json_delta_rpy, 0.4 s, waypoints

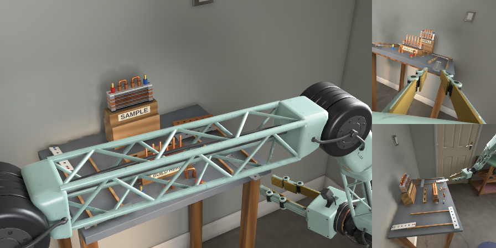R 310 -796 809, 96 24 -14, 25 -96 10, 48. Base. Camera -597 18 1795, 74 -41 -53, -49 -87 -1

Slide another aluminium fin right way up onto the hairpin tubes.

{"arm": {"position": {"x": 17.1, "y": -0.2, "z": -19.3}, "rotation": {"roll": 7.3, "pitch": -6.0, "yaw": -7.7}}, "base": {"forward": -0.1, "left": 0.0, "turn_left": 0.0}}
